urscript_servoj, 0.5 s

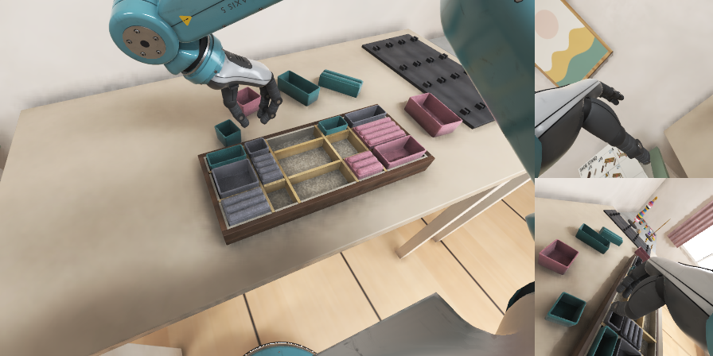R joints 132 5 -122 85 -76 105 -27, 540 -138 92, -1 -8 -100, 5 -100 8, 19, tips 15 29 125, 21 64 126, 4 63 125. L joints 30 109 36 133 82 -66 59, 460 302 377, 57 0 -82, -82 1 -57, 96, tips 15 12 123, 21 -106 124, 4 -106 125. Torso joints 171. Base. Head -22 54. Camera 198 -27 393, 55 -22 -81, -37 -93 0
servoj([2.3096, 0.0939, -2.1300, 1.4786, -1.3213, 1.8288, -0.4718]) # right
rq_move(204) # right
set_thumb([0.015, 0.029, 0.125]) # right
set_index([0.021, 0.064, 0.126]) # right
set_middle([0.004, 0.063, 0.125]) # right
servoj([0.5210, 1.9045, 0.6272, 2.3216, 1.4312, -1.1567, 1.0213]) # left
rq_move(0) # left
set_thumb([0.015, 0.012, 0.123]) # left
set_index([0.021, -0.106, 0.124]) # left
set_middle([0.004, -0.106, 0.125]) # left
set_torso([0.171])
set_base([0.000, 0.000, 0.0000])
set_head([-0.3831, 0.9408])

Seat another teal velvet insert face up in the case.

servoj([2.2465, 0.0068, -2.1607, 1.2820, -1.4646, 1.7089, -0.7466]) # right
set_base([0.000, 0.000, -0.0003])
